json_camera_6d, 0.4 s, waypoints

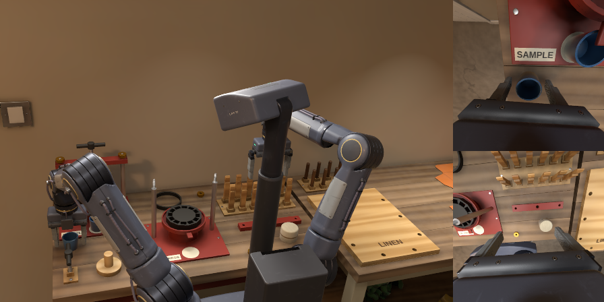R 134 71 1534, -7 89 46, 95 -8 30, 110. L -485 280 1480, -7 88 46, 97 -5 24, 70. Base. Camera 988, 7 -88 -46
{"right": {"position": [0.134, 0.071, 1.534], "rotation": [-0.305, -0.458, 0.835, 0.950, -0.081, 0.302], "gripper": 0.110}, "left": {"position": [-0.485, 0.280, 1.480], "rotation": [-0.235, -0.465, 0.854, 0.970, -0.052, 0.239], "gripper": 0.070}, "base": [0.000, 0.000, 0.000]}

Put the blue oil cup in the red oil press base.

{"right": {"position": [0.134, 0.071, 1.534], "rotation": [-0.305, -0.458, 0.835, 0.950, -0.081, 0.302], "gripper": 0.110}, "left": {"position": [-0.485, 0.280, 1.480], "rotation": [-0.235, -0.465, 0.854, 0.970, -0.051, 0.239], "gripper": 0.041}, "base": [0.000, 0.000, 0.000]}
